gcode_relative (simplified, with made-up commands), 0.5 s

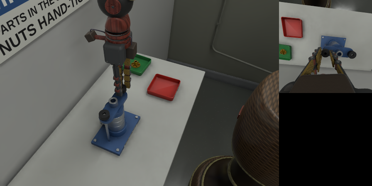R 553 327 180, 0 1 -100, -32 95 1, 30. Camera 229 692 670, 39 -56 -73, -82 -57 0

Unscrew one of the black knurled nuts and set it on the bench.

G91 G1 X-3.5 Y1.0 Z23.3 A0.0 B0.0 C-3.4 S24.3
